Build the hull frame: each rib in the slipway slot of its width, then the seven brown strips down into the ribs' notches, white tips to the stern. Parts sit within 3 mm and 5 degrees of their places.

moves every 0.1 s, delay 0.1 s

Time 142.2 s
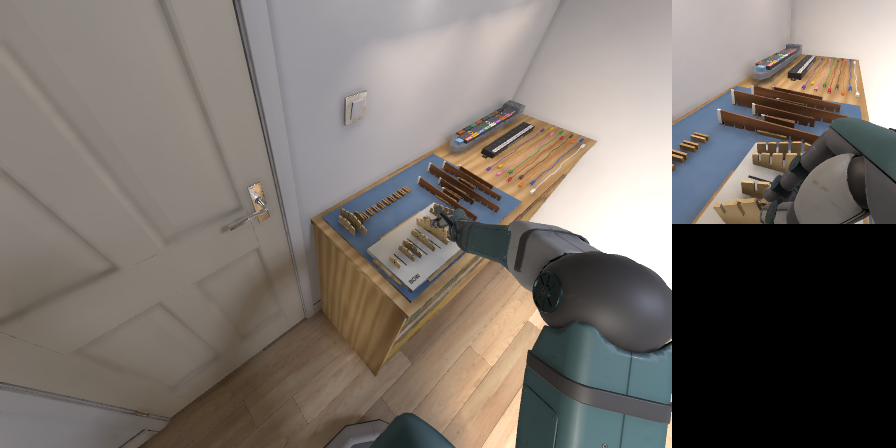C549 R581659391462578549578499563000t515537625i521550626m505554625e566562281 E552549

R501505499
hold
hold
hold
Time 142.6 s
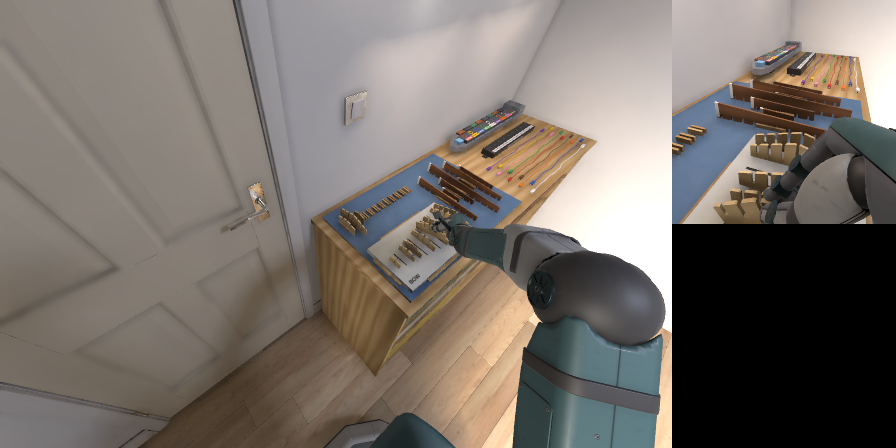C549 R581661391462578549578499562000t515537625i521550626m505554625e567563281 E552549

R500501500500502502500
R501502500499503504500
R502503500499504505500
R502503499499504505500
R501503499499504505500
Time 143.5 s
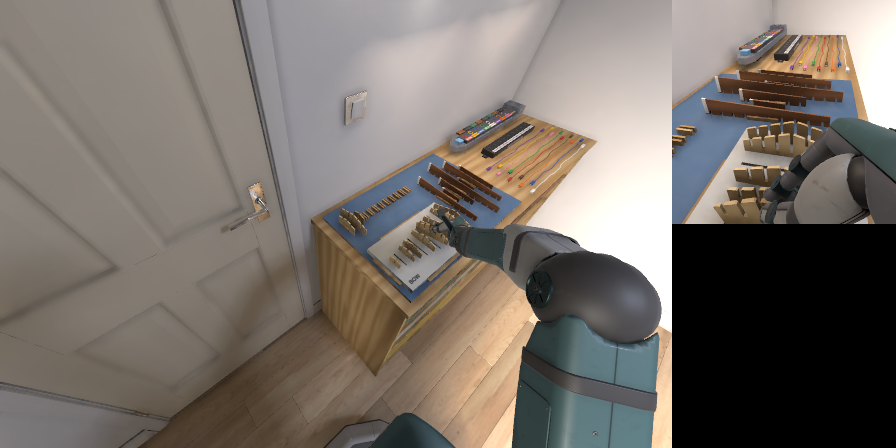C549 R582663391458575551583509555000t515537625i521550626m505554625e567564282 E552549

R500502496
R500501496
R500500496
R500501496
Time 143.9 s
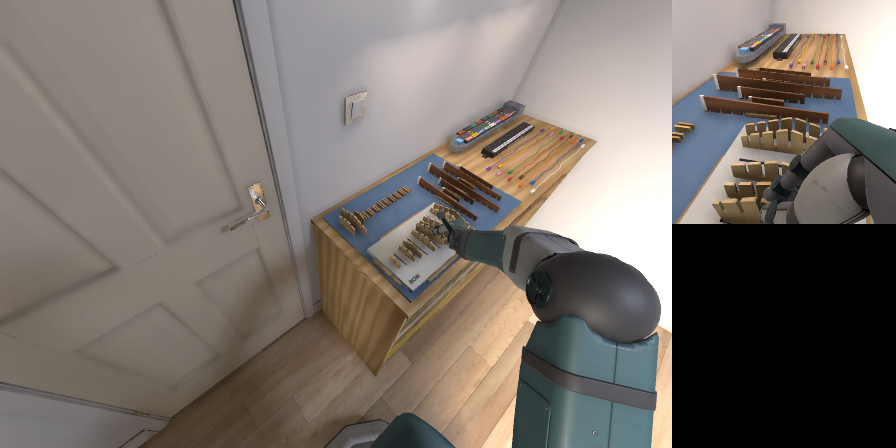C549 R582664390458575551583509555000t515537625i521550626m505554625e567564282 E552549

R500502497
hold
R500501499
hold
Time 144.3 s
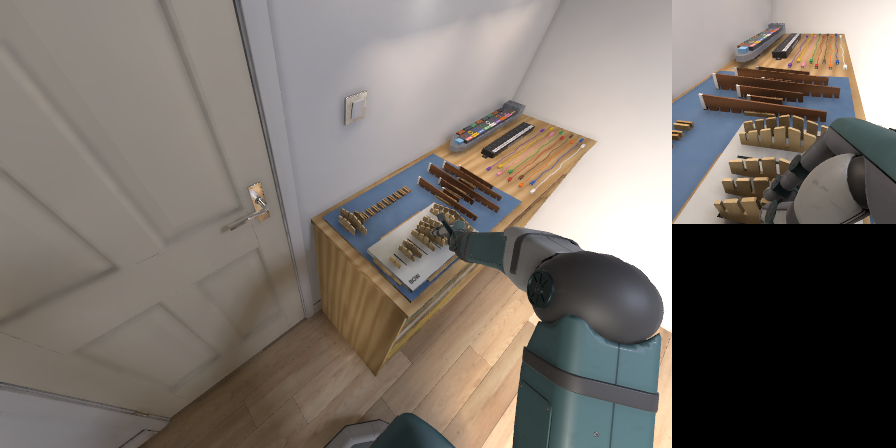C549 R582665389458575551583508555000t515537625i521550626m505554625e567564282 E552549

hold
R497501504501500501500
R494503506
R494505504501500501500
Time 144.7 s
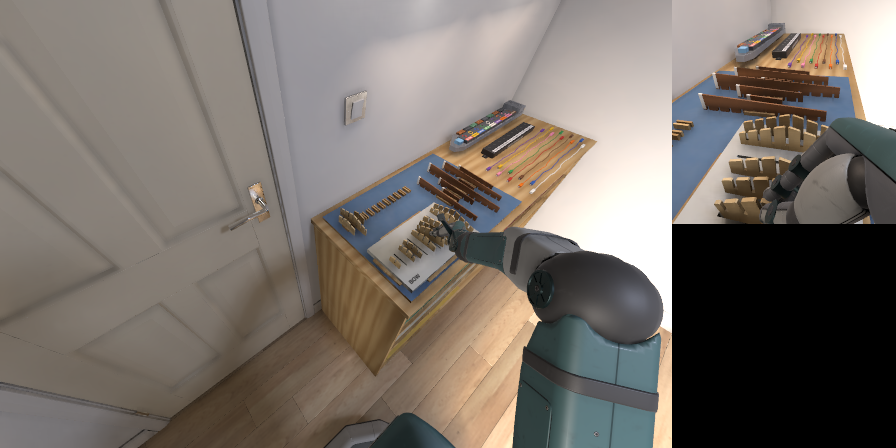C549 R581665390458575552583509555000t515537625i521550626m505554625e567565283 E552549

R497505500
R500505498
R500506498
R501507498499500500500
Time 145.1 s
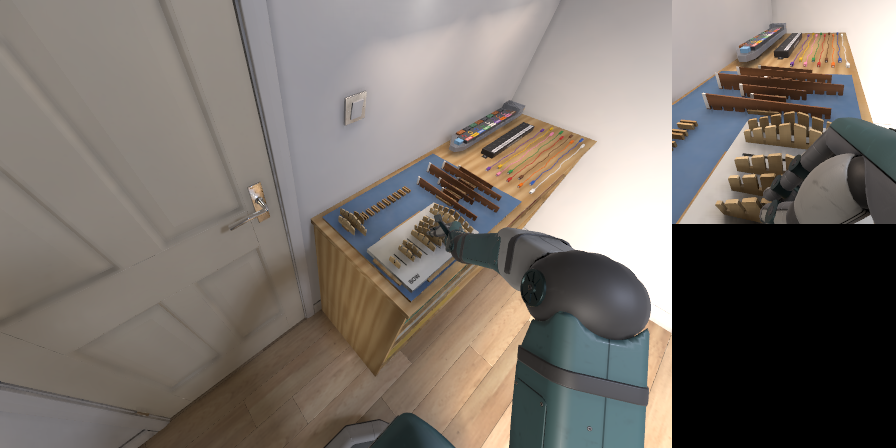C549 R580667390458574552583509555000t515537624i521550626m505555625e567565283 E552549

R501507497
R501506498
hold
hold
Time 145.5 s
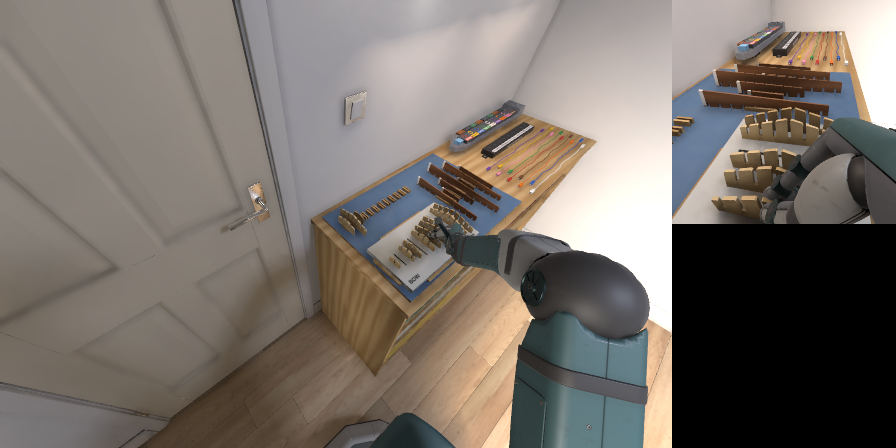C549 R581668389458574552583509555000t515537624i521551626m505555625e567566284 E552549

R499501499
R499500499
hold
R500500499
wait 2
R499499501
R498499502
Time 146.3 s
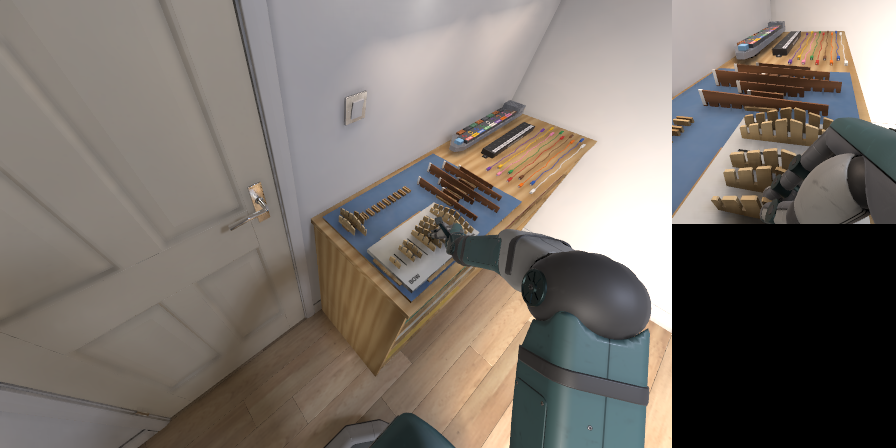C549 R581668389458574552583509555001t515538624i521551626m505555625e567566283 E552549

R498500502
R499503501
R499504500
R499504500
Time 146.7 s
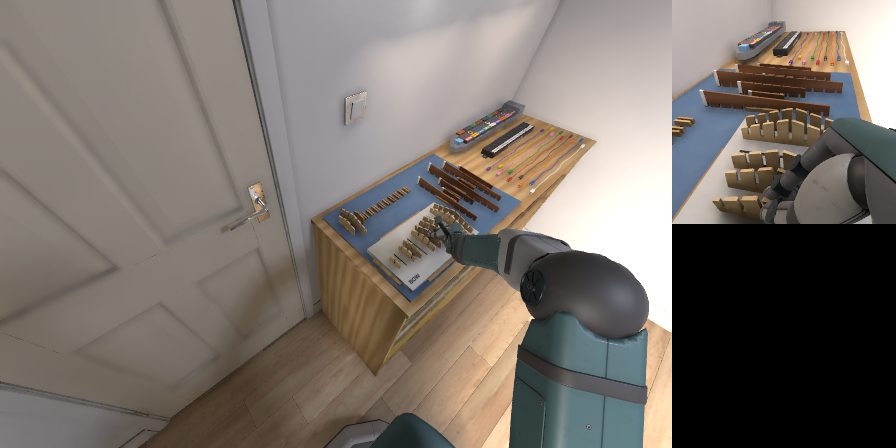C549 R580668390458574552583509555000t515538624i521551626m505555625e567566284 E552549

R499505500
R500505499
R500505499
hold
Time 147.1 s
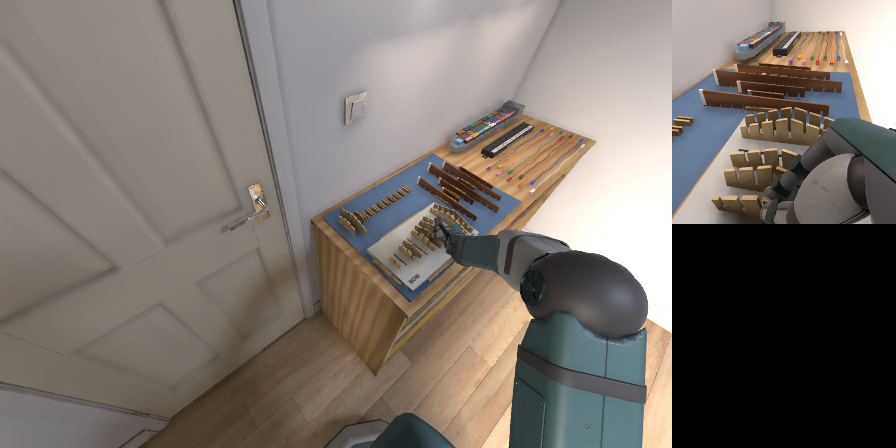C549 R581668389458574552583509555000t515538624i521551626m505555625e567566284 E552549

hold
Rt502505499i500499500m500499500
R499503499t499500500i500501500m500501500
R499502499t500498500i500502501m500502500
R499501499t500496500i500503501m500504500
R500497499
R500492498t500499500
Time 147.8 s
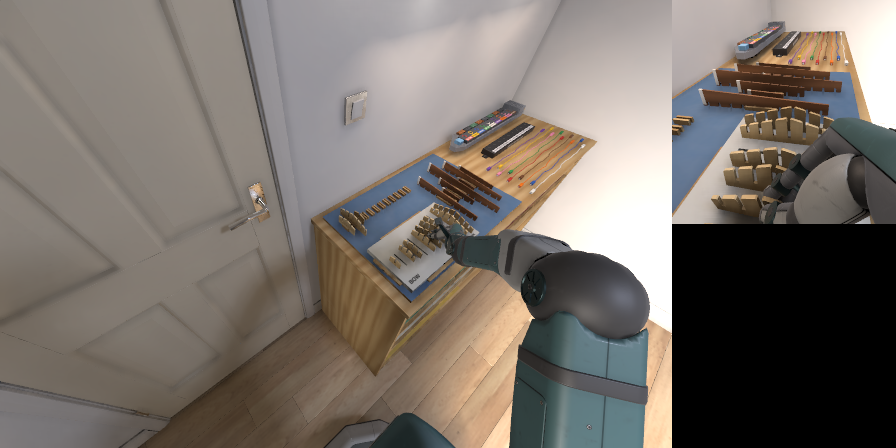C549 R581668389458574552583509555004t515536624i521553626m505556625e567566284 E552549

R501482497500500500500t500501500i500502500
R497475497t500498500i499505500m500504500
R480478503500497501500t500498500i500508499m500502500
R460486512501495502500i500507499
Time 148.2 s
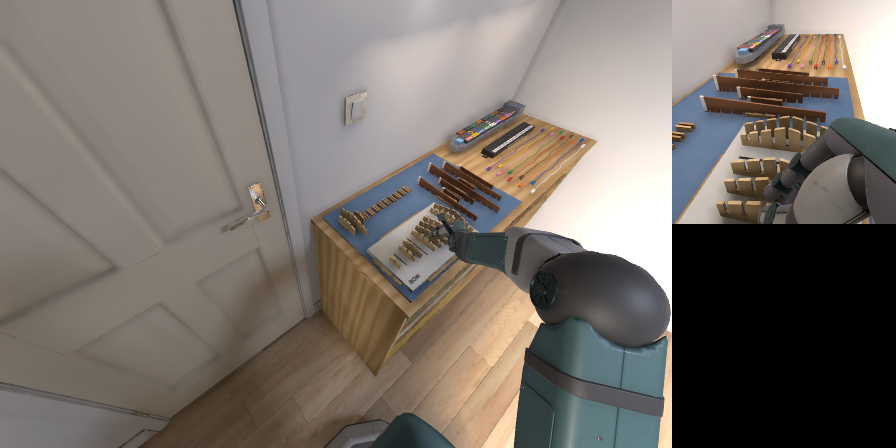C549 R581662388458574552583509555007t515534624i521554627m505560626e567562280 E552549

R446495518502493502500i501508500m499500500
R441500520502492503500i501503499
R439502520502492503500
R438503521502493503500i500499499
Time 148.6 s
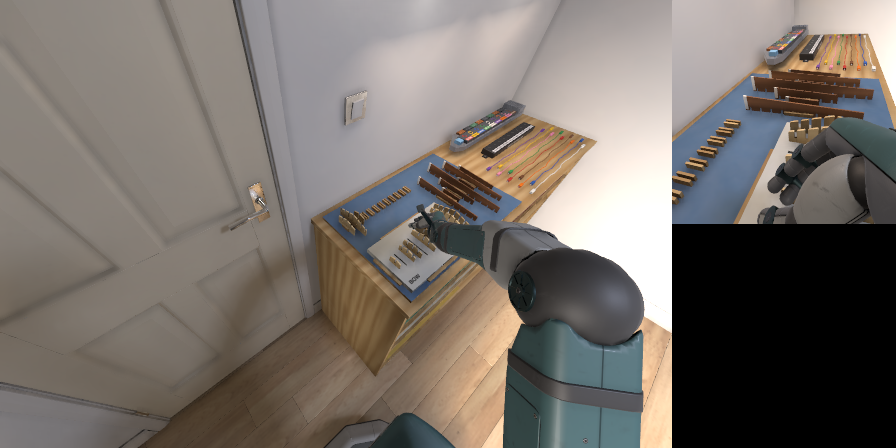C549 R558659395450572549577510563014t515532624i521562626m504561626e557563283 E552549

R441504520503493503500
R447506520503494503500
R458509519502495502500
R469512517501497502500
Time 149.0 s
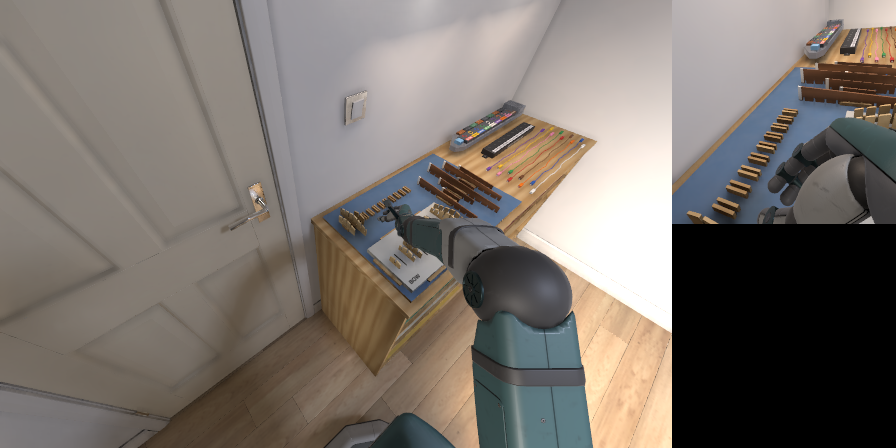C549 R538660402444569546571511570014t515532624i521562625m504561626e550568287 E552549

R482511513
R491509508500499501500
R496505504
hold
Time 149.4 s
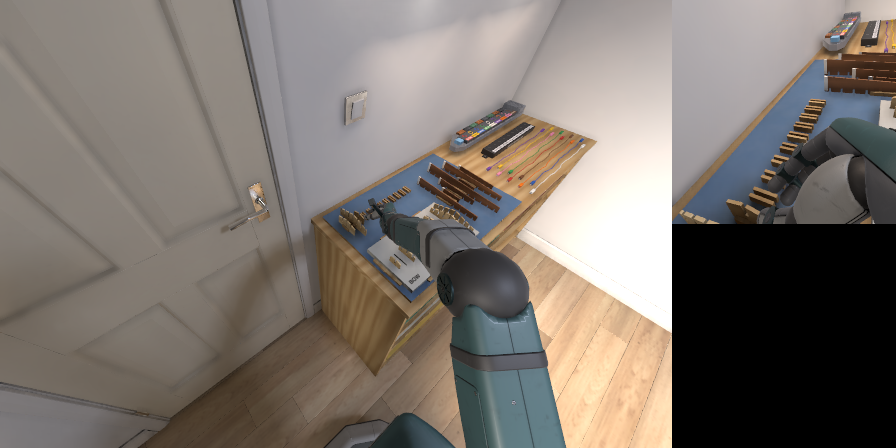C549 R528665407441567544568512572014t515532624i521562625m504561626e547576291 E552549

hold
hold
hold
R499503502
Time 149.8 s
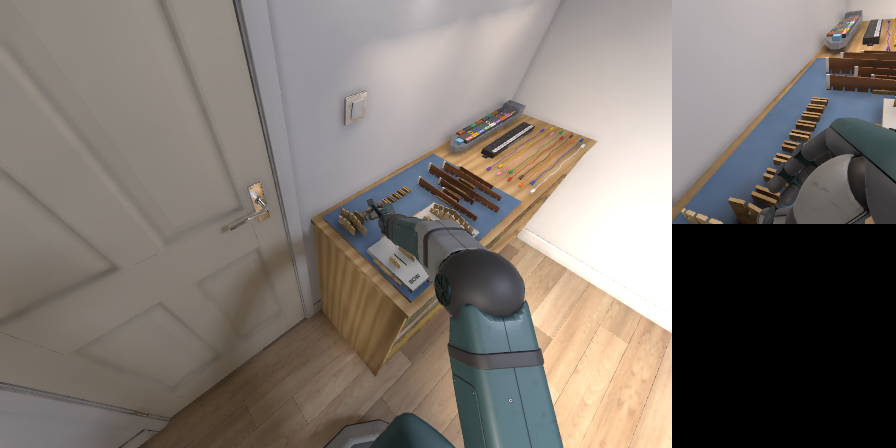C549 R528665408441567544568512572014t515532624i521562625m504561626e547576291 E552549

R497507505
R495511508
R494513510
R494513510501499500500
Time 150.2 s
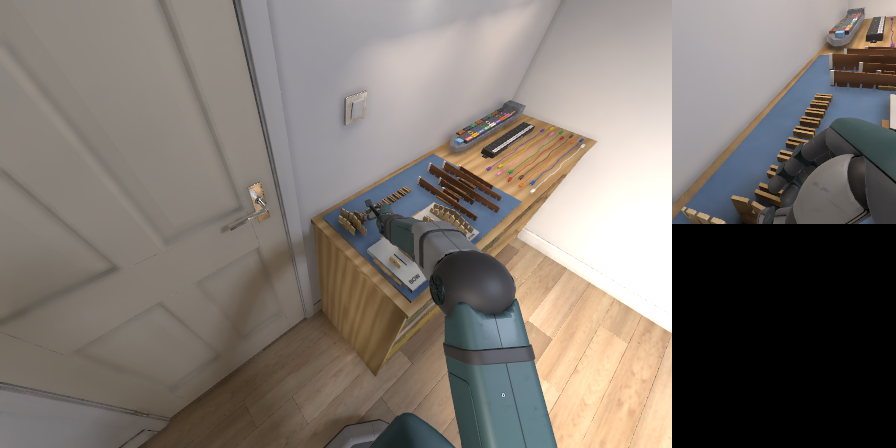C549 R526669410440567544568512573014t515532624i521562625m504561626e546579293 E552549

R494511509
R496508506
R498505503t500505500i500495500m500494500
R499502501
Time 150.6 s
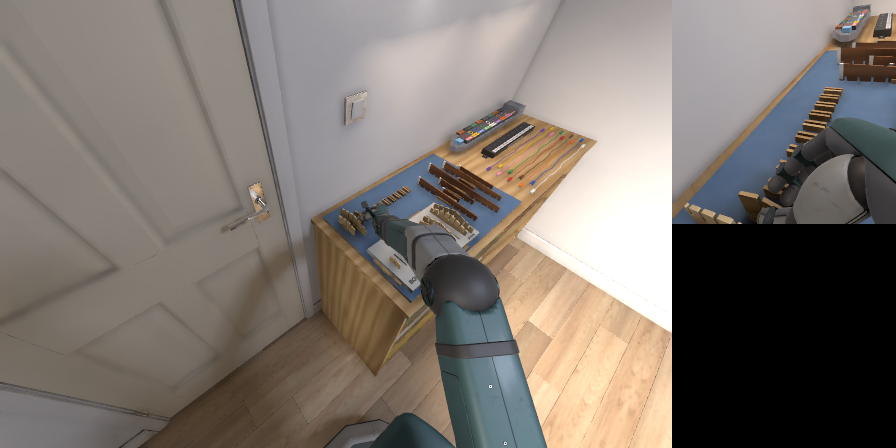C549 R524673413440567544567512573014t515532624i521562626m504561626e545585295 E552549

R499501500500500501500t500505500i500494500m500494500
R499500500t500505500i500494500m500494500
R499501500t500505500i500494500m500495500
R499500500t500501499i500498499m500499499
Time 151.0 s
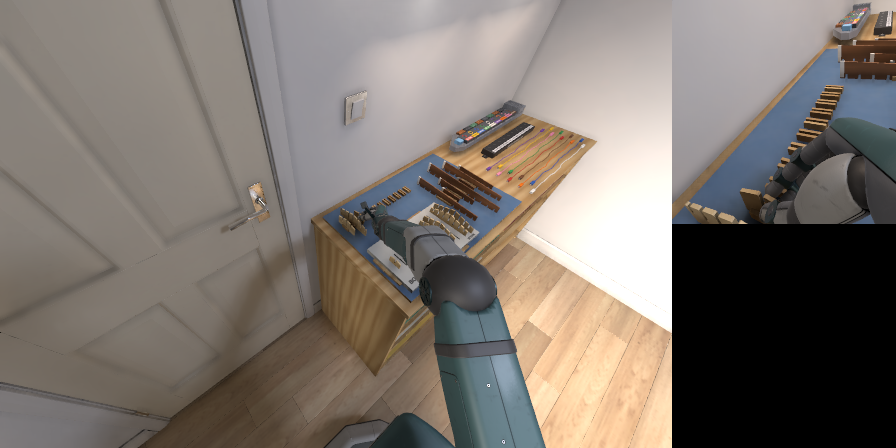C549 R523673413440566544567512573001t515537625i521554626m504554626e545586296 E552549

Rt501506498i500497498m501498498
Rt501509497i499496498m501497498
R499500499t501509497
R499499499
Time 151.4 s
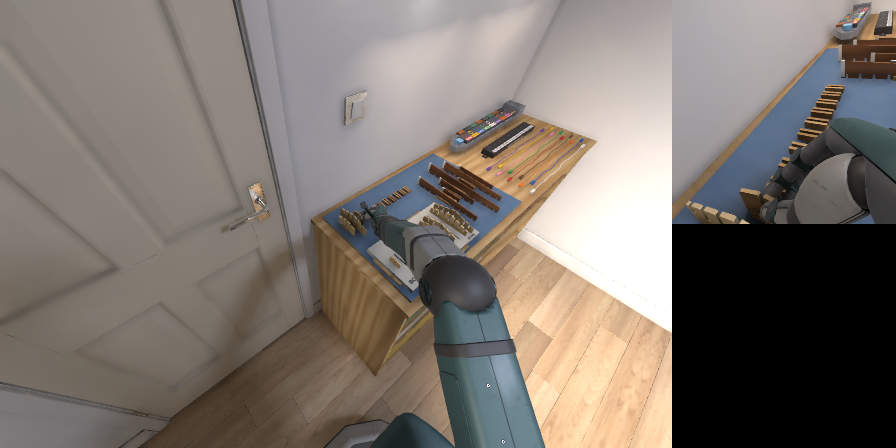C549 R523673413440566544567512573001t515539624i521554626m504554626e544586296 E552549

R499496500i500495498m500496498
R500491500
R502482497
R505475494
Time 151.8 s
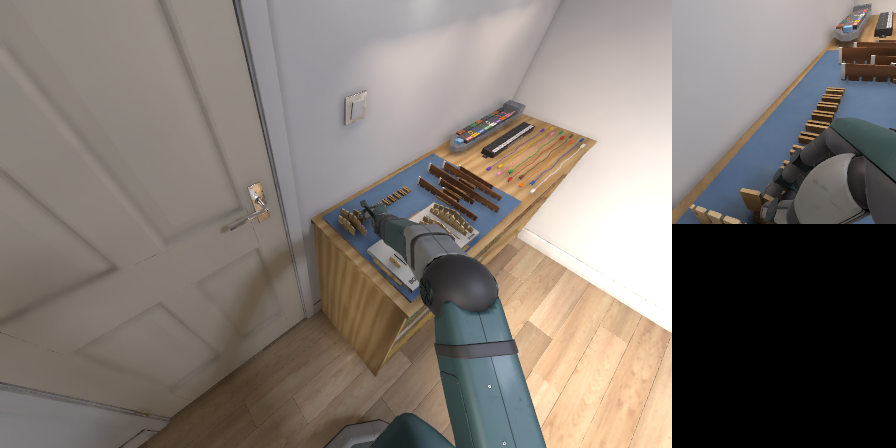C549 R523671413440566544567512573000t515538624i521554625m504554626e545585295 E552549

R510465491500501499500
R518461488499501498500
R532467488498502496500
R545478490498503495500
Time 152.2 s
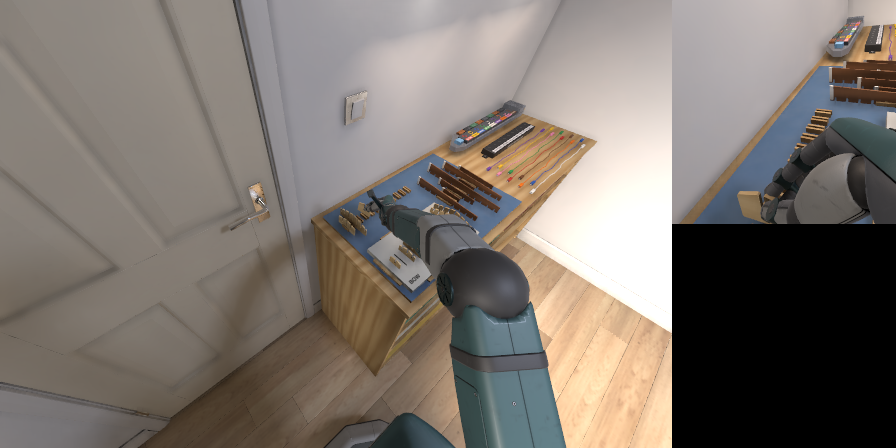C549 R531656409442569544568511572000t515539624i521554625m504554626e548572289 E552549

R553489494498503494500
R555496495497503494500
R556499496497503493500
R558499496497503493500
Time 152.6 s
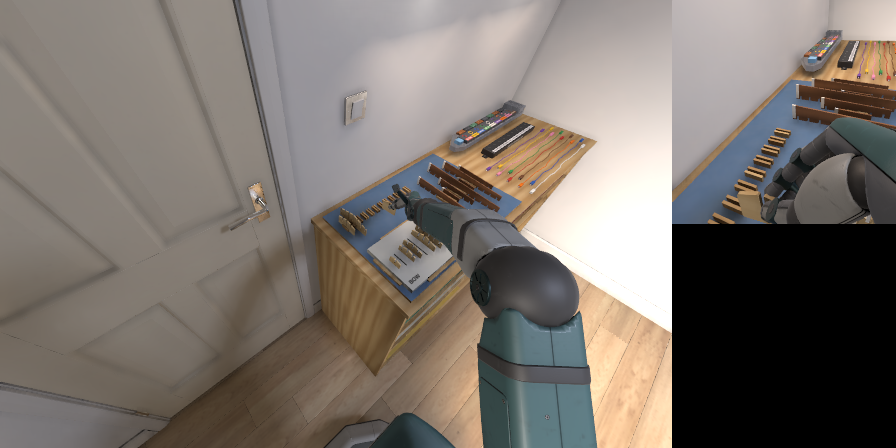C549 R550653407449574545572508569000t515539624i521554625m504554626e554568287 E552549

R558499496498503494500
R558499495498503494500
R557500495497503494500
R556499496497503494500
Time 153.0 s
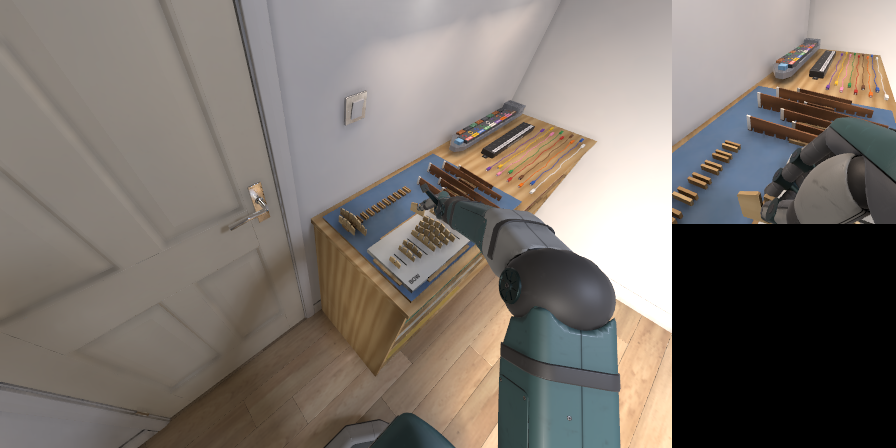C549 R574653406458580544575503566000t515539624i521554625m504554626e563568286 E552549

R550499496498502495500
R541499496499502495500
R530499497
R521500498499501498500
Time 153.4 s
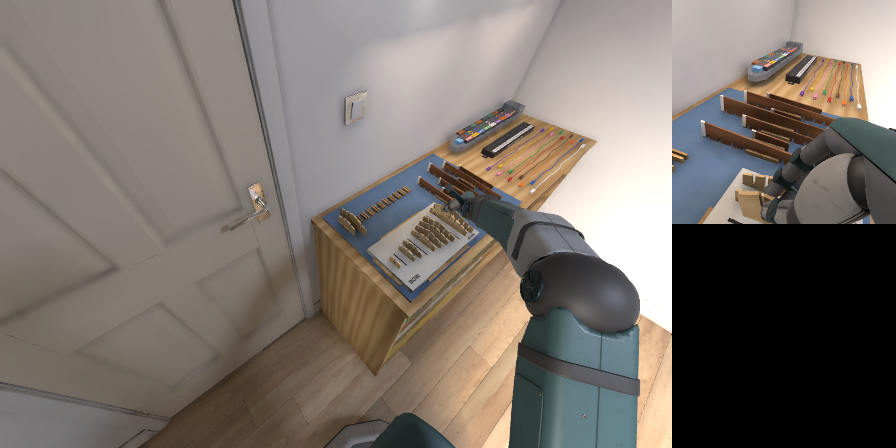C549 R593653404465583543578500563000t515539624i521554625m504554626e570570286 E552549

R512500499
R505500499500500499500
hold
hold
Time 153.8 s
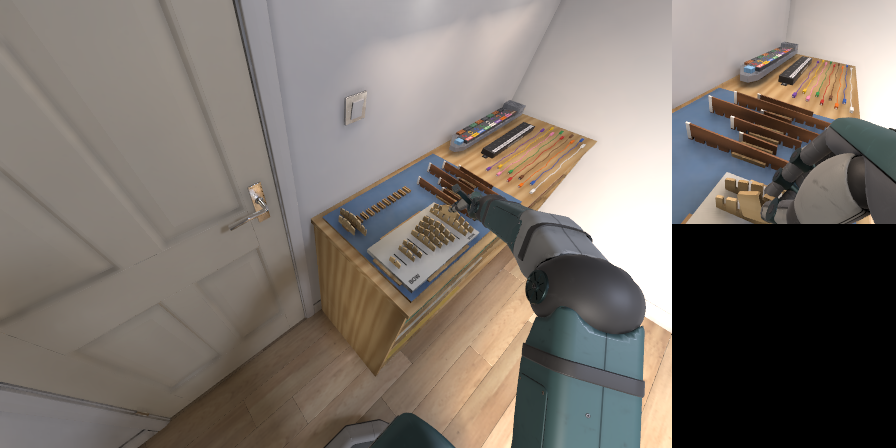C549 R597653404467584543578499563000t515539624i521554625m504554626e572571286 E552549

R500500500 B499500499
B493500500
R499500500 B481500501
B466500502
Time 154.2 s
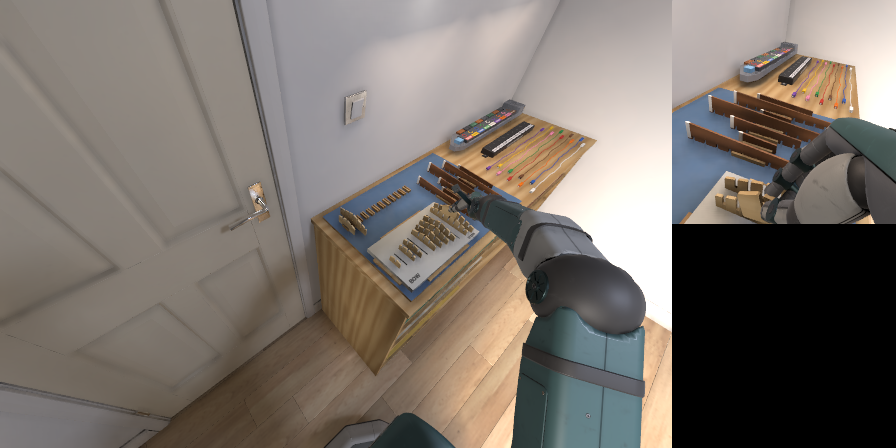C549 R597653404467584543578499563000t515539624i521554625m504554626e571571285 E552549

B453500503
B443500504
B437500505
B435499505
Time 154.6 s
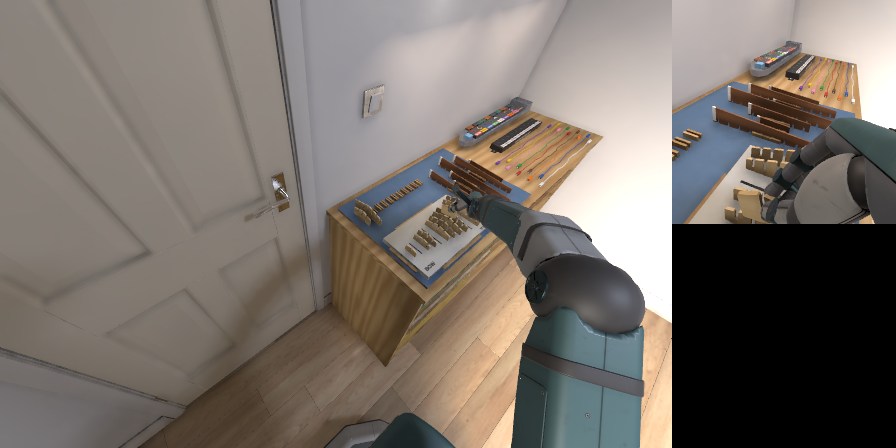C549 R597653404467584543578499563000t515539624i521554625m504554626e572571286 E552549

B436499505
B441500503
B449500500
B460500501
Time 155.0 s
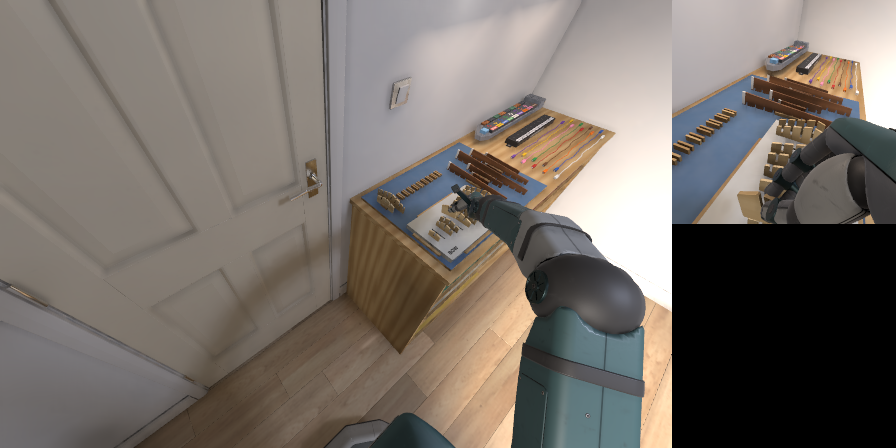C549 R597653404467584543578498563000t515539624i521554625m504554626e573571286 E552549

B473500502
B488500501
hold
hold
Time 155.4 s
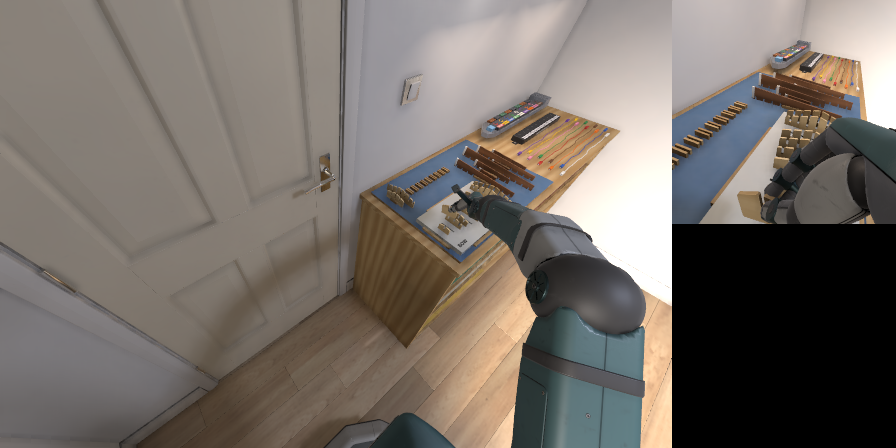C549 R597653404467584543578498563000t515539624i521554625m504554626e573571286 E552549

hold
hold
hold
hold
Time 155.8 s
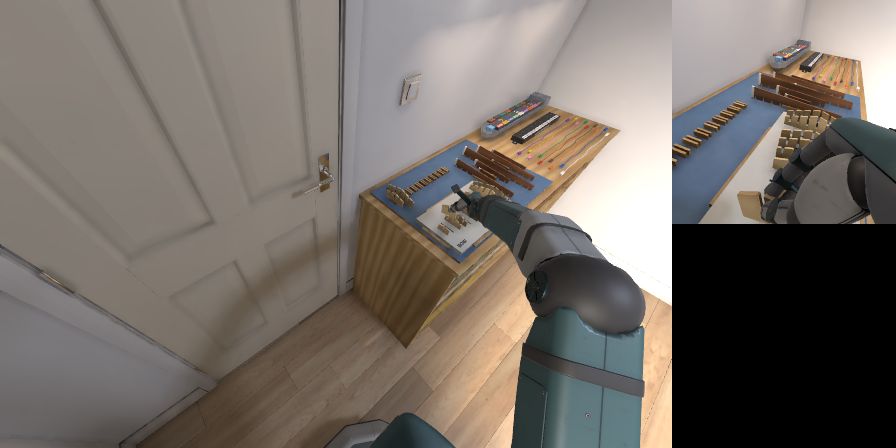C549 R597653404467584543578498563000t515539624i521554625m504554626e572571286 E552549

R502505499
R504511499500500499500
R507518498500499498500
R508521498500499498500
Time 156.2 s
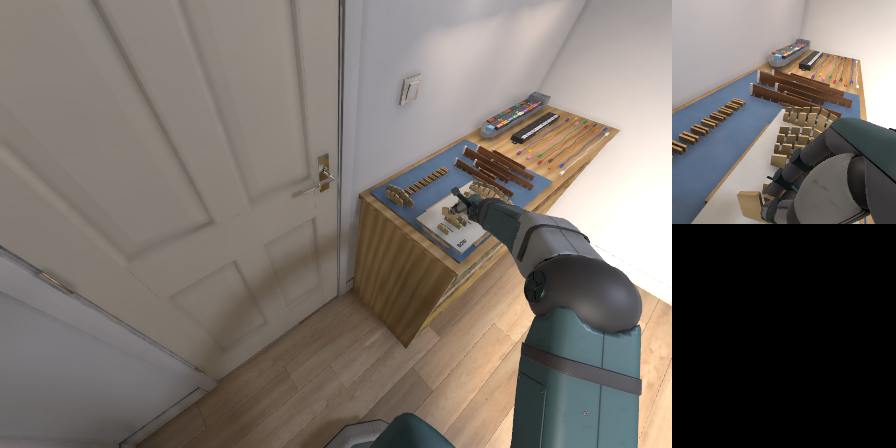C549 R598656404468584543578498563000t515539624i521554625m504554626e573572286 E552549

R507521498
R505518499500500499500
R503512499
R502508499
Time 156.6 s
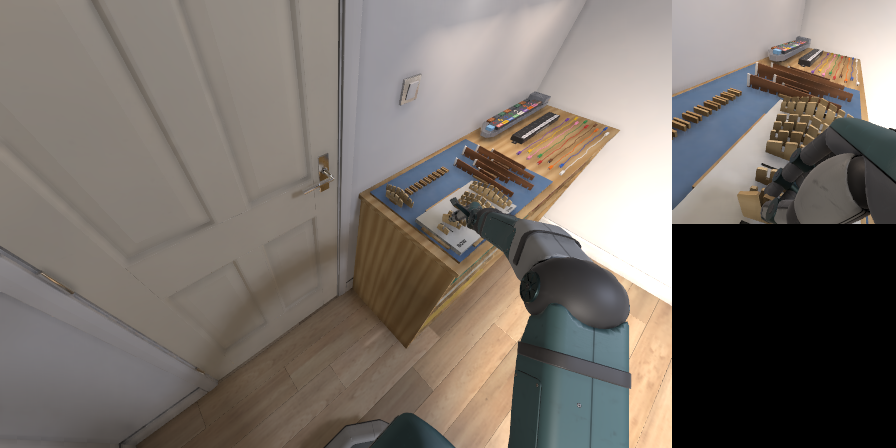C549 R601665403469585542577496563000t515539624i521554625m504554626e575577288 E552549

R501506499
R500506499
R500504498
R500502497
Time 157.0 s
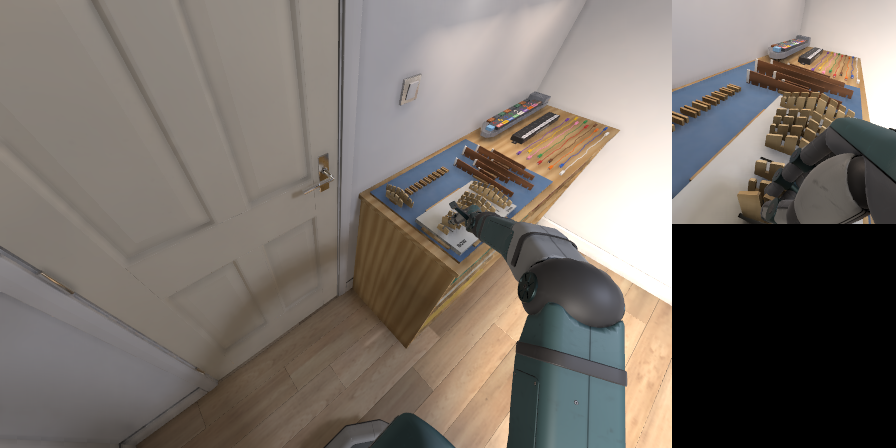C549 R601667403469585542577496563000t515539624i521554625m504554626e575577289 E552549

R500501496
R500501496499500500500
R500501496
R500501497
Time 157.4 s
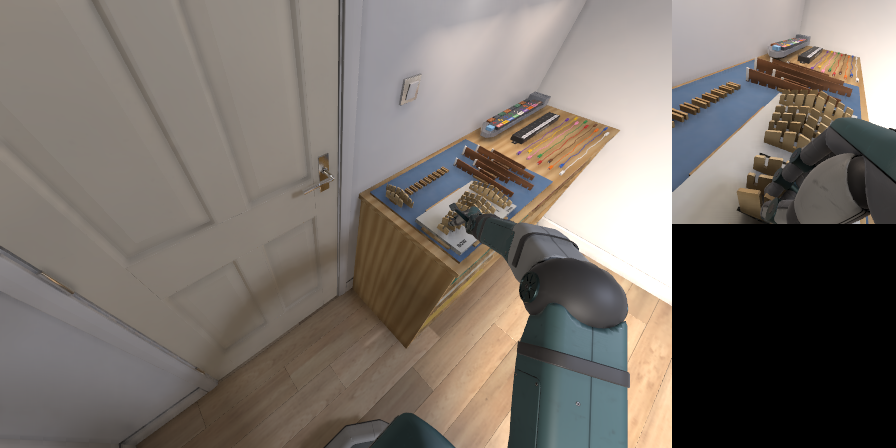C549 R601667402469585542577497563000t515539624i521554625m504554625e575577289 E552549

R500501498
hold
hold
hold
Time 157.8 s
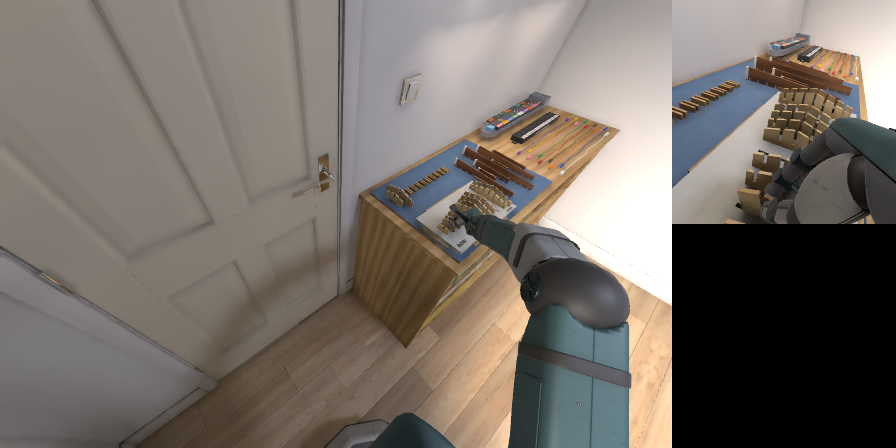C549 R601668401470586542577497563000t515539624i521554625m504554626e575576288 E552549

hold
hold
hold
R499500500
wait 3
R498502503i500497499m500495498
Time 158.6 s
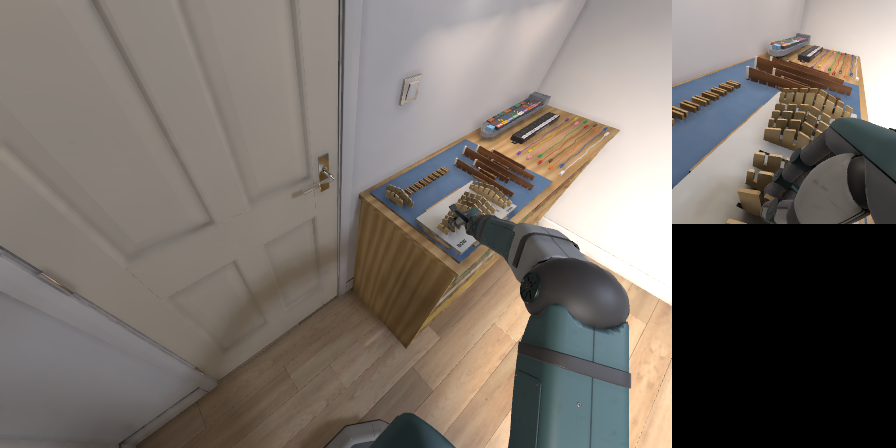C549 R601668401469586542577497563000t515539624i521554625m504554626e575576288 E552549

R497504506501500500500
R498505505
R500505502500500500500
R501503500
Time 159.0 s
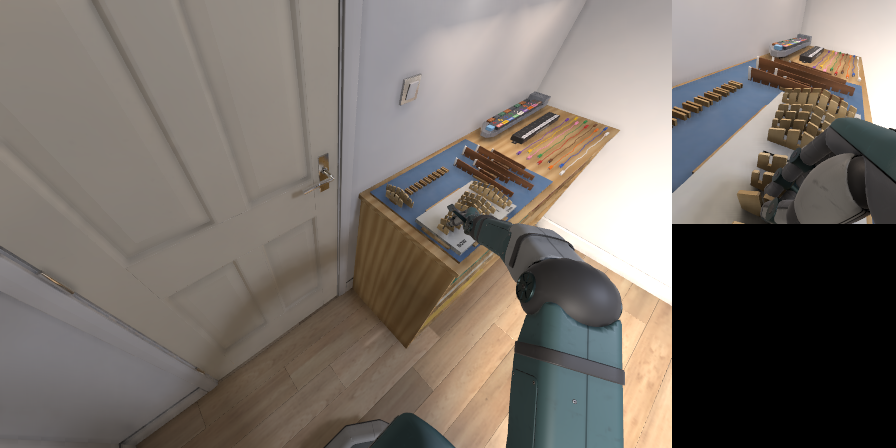C549 R600669403469585542577496564000t515539624i522554625m504554626e575578289 E552549

R501504499
R501504498
R502504497499500500500
R501503498
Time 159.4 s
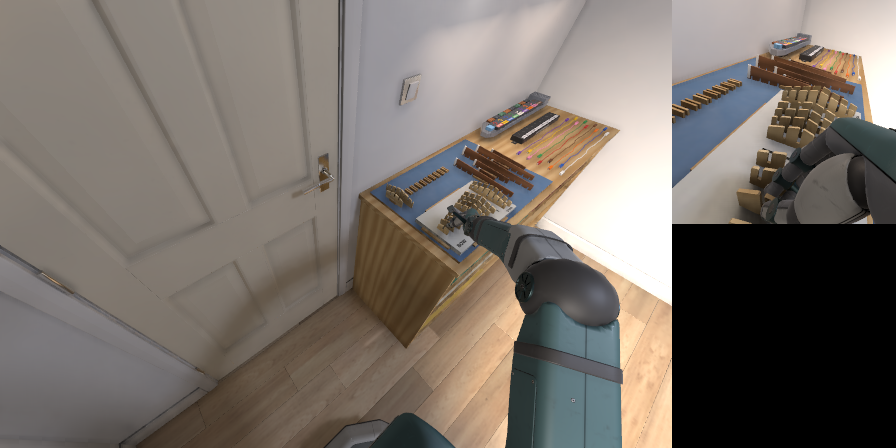C549 R600670402469585542577496563000t515539624i522554625m504554626e575579290 E552549

hold
hold
R500501499t501505499m500496498
R500500499t500502500i500499500m500499500
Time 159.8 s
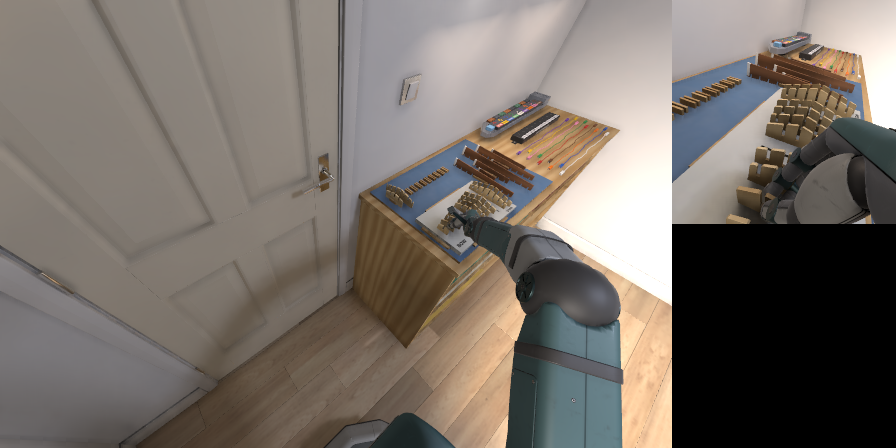C549 R601671402469586542577497564000t515539624i522554625m504554626e575579290 E552549

Rt500499500i500501500m500501500
R500499499t500497500i500503500m500503500
R500496499
R501491498
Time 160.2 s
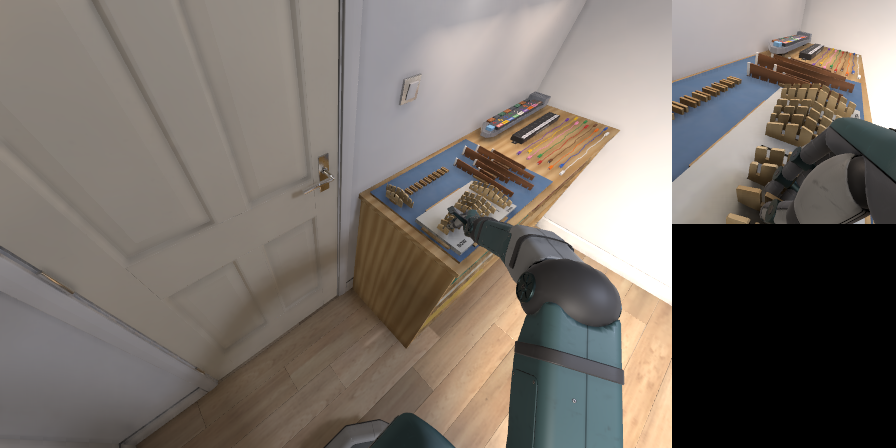C549 R601670402469586541577497564005t515537624i522557626m504557626e575578289 E552549

R502482497t500500499
R501476497t500497500i500504500m500505500
R490475504500500502500m500504499
R477479512500499504500t500496500
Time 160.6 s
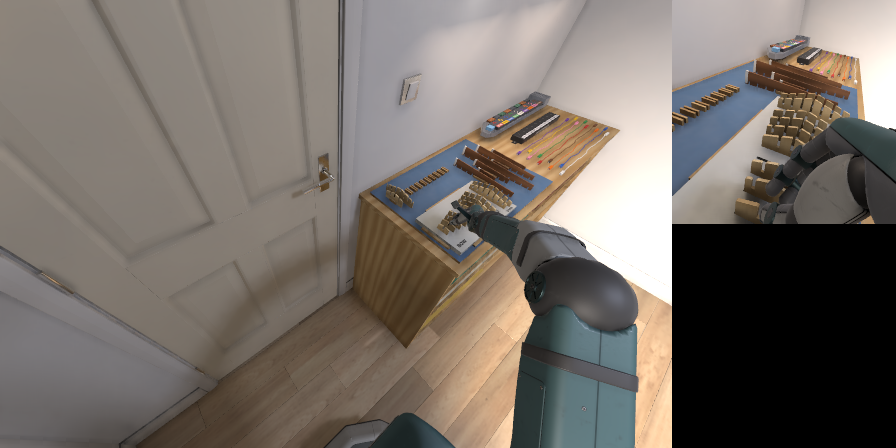C549 R601663401469586542577497563009t515535624i522559625m504560626e575574287 E552549

R463487521500499506500t500498500
R456496526500499507500
R453501529500499507500
R453501530500499507500
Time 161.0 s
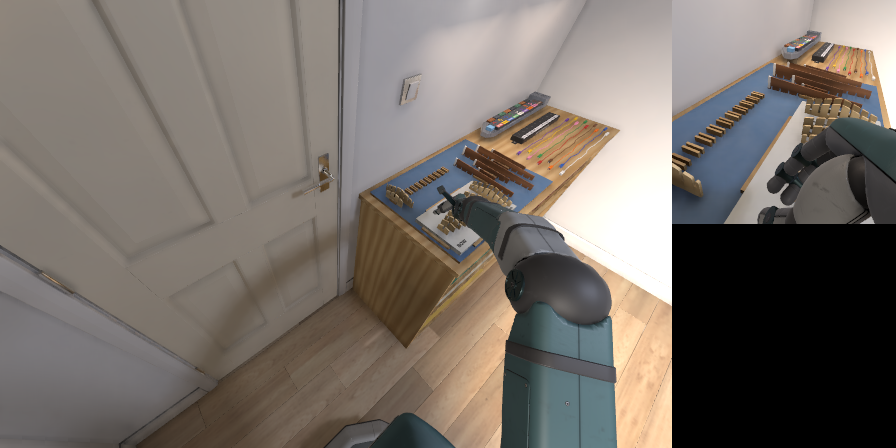C549 R585658409462583541576504564013t515533624i522561625m504561625e569575289 E552549

R454502530501499506500
R458504530501499505500
R466506528501499504500
R474507524501499503500
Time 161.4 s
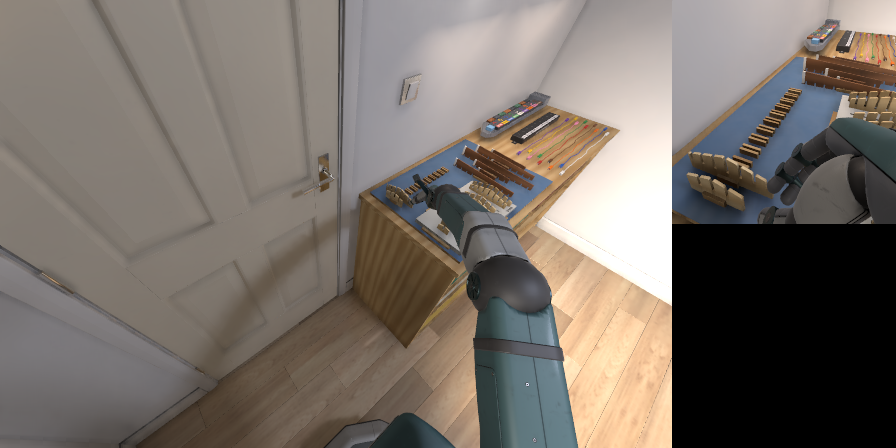C549 R567660422454579540575510566014t515533624i522561625m504561625e563586295 E552549

R482505518501499502500
R488504513
R495502507
hold
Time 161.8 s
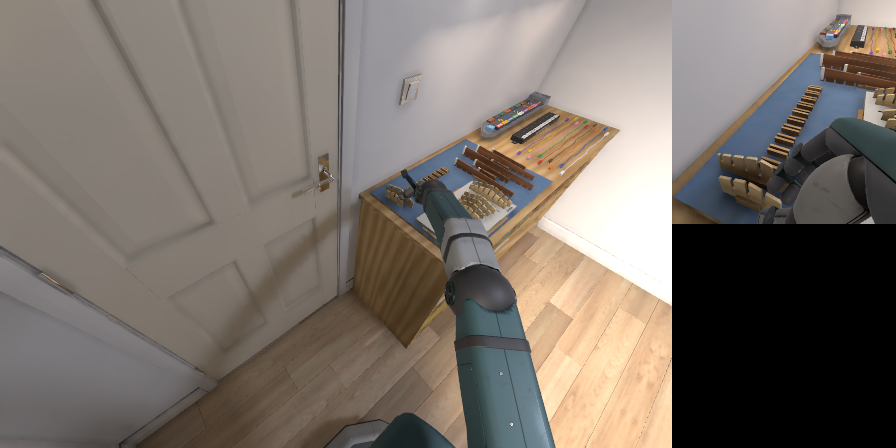C549 R560662428452578540574511567014t515533624i522561626m504561625e559599300 E552549

R500499500501500500500
hold
hold
B501500500
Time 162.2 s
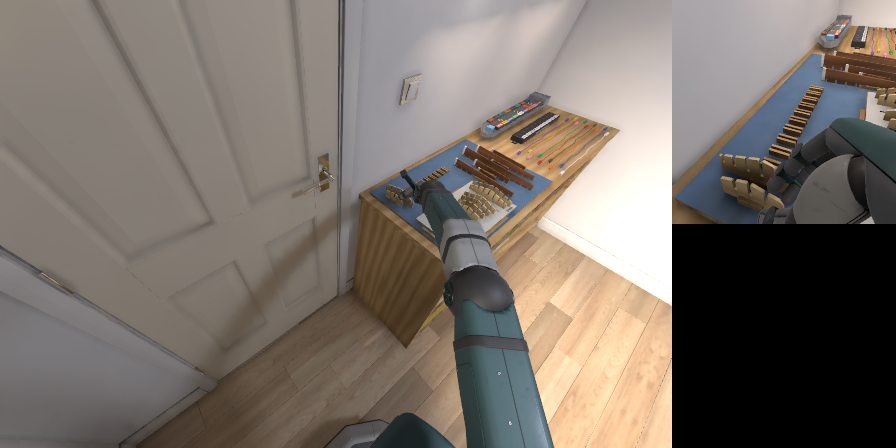C549 R560662429452578541574511567014t515533624i522561626m504561625e559600300 E552549

B509500500
B523500499
B538500497
B550500496
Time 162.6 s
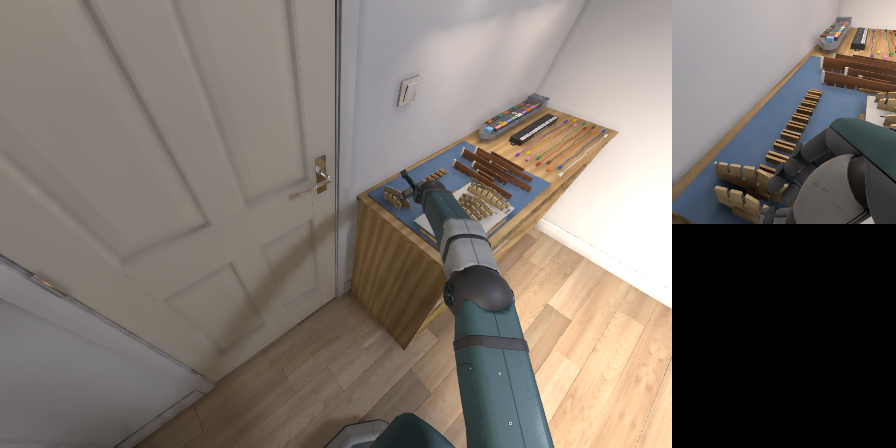C549 R560661429452578541574510567014t515533624i522561625m504561625e558600299 E552549

B557500495
B558500495
B553500495
B542500496
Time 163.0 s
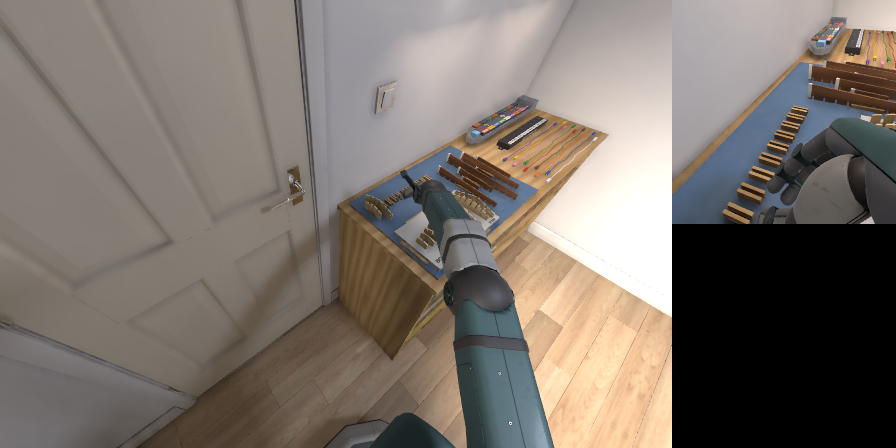C549 R560662428452578541574511567014t515533624i522561626m504561625e559600299 E552549

B528500497
hold
hold
hold
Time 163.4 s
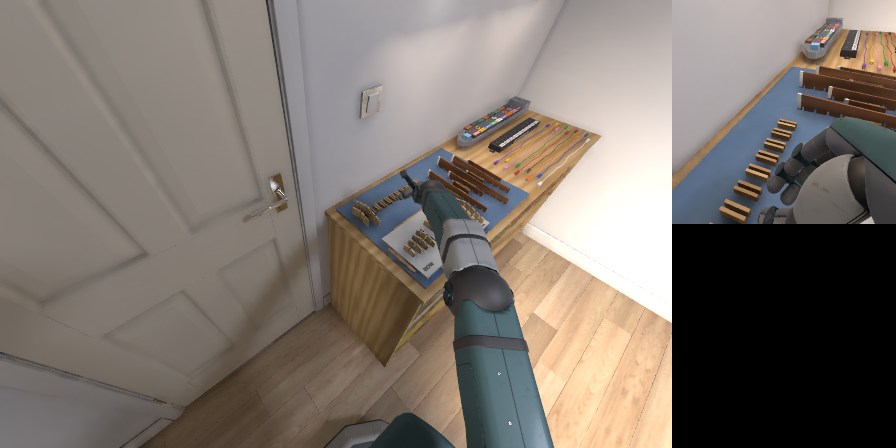C549 R559662428452578540573511567014t515533624i522561626m504561625e559600300 E552549

hold
hold
hold
R499499499
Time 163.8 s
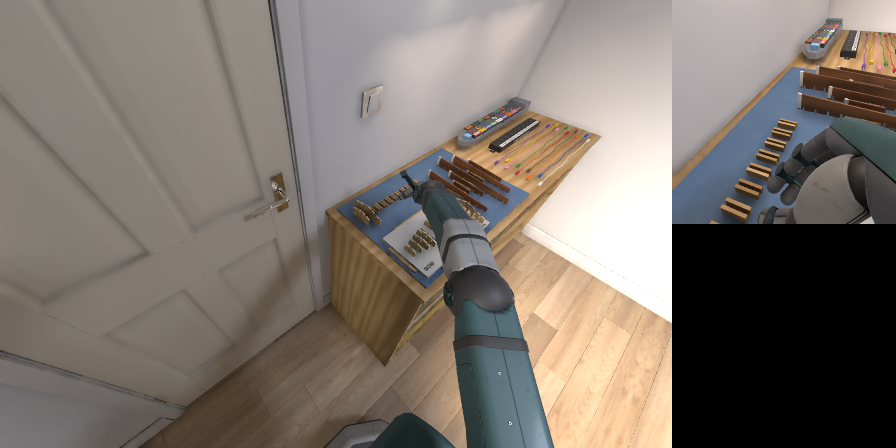C549 R560662429452578541574511567014t515533624i522561626m504561625e559600300 E552549

R496500497
R491500495500499501500
R483500490
R476500486500498501500
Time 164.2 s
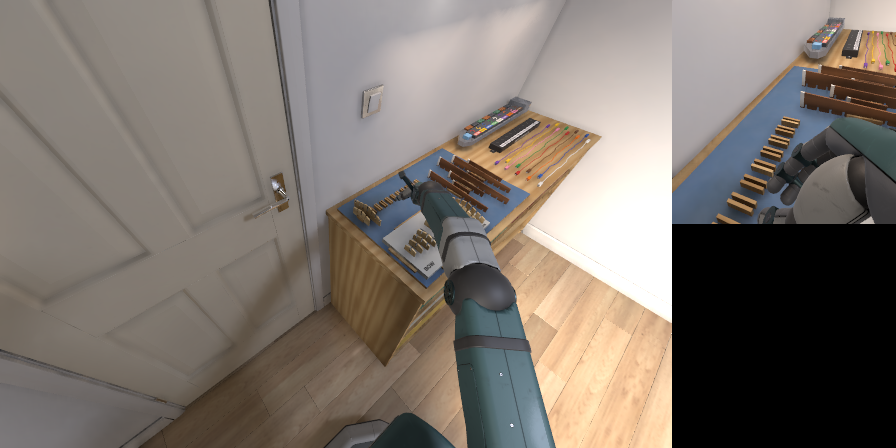C549 R556662426451577540573511568014t515533624i522561626m504562625e558595299 E552549

R468499481500497502500
R462499479500497502500
R464500480500497502500
R470500483500497502500
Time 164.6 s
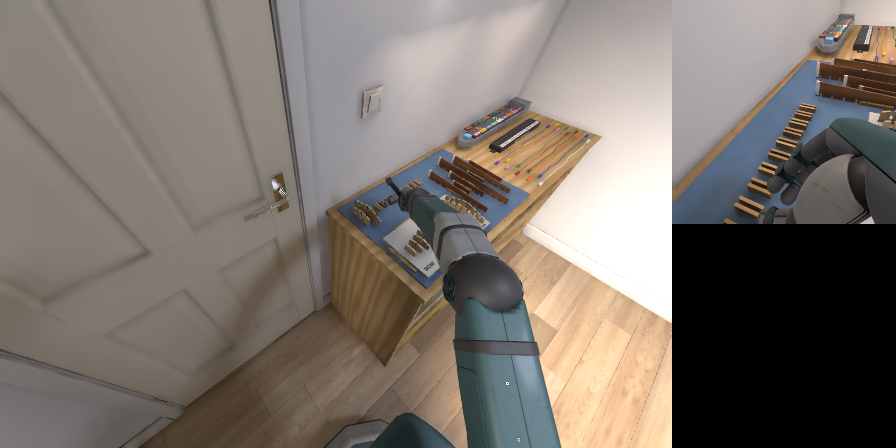C549 R544662419448576539570513570014t515533624i522561626m504562625e554586296 E552549

R479500488
R486500492
R493500496
hold
